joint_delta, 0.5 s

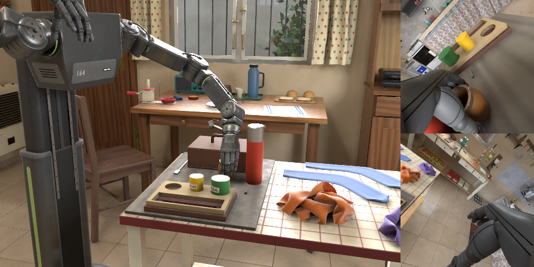R joints 25 116 0 124 105 -66 33, 398 -350 1284, 0 0 -100, 100 0 0, 81, tips 13 -10 103, 18 89 104, 3 90 105, -11 90 102, -24 88 86. L joints 52 51 -83 82 103 -39 -58, 495 210 831, 0 0 -100, -34 94 0, 75, tips 12 4 104, 18 -82 106, 3 -83 106, -10 -83 103, -23 -83 89. Torso joints 812. Base. Camera 1036 -952 1305, -47 84 -26, 88 48 0

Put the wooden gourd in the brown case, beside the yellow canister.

L500500500500500500500479t501489500i500510500m501511500r500512500l500509503 B500500500
